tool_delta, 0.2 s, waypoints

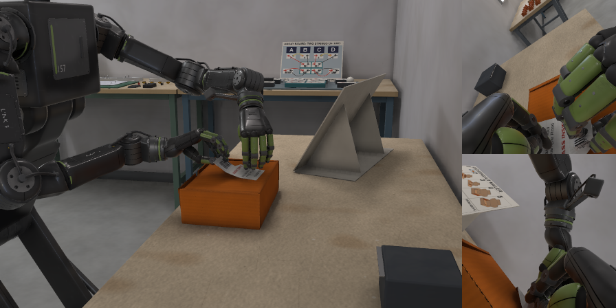R -31 323 1168, 80 58 -14, 60 -77 22, 0, tips 12 47 121, 23 46 124, 4 57 126, -13 67 121, -27 69 109. L 37 327 1146, 1 100 -9, -7 9 99, 0, tips 15 -58 118, 22 -46 123, 5 -49 124, -13 -51 122, -28 -53 109. Base. Camera 434, -1 25 97, 100 2 0

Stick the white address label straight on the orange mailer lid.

R500500501500500500500t508505498i498495498m500497498r500499500l499500500 L500502509500500499500t504482488i497514492m500509495r500500499 B500500500
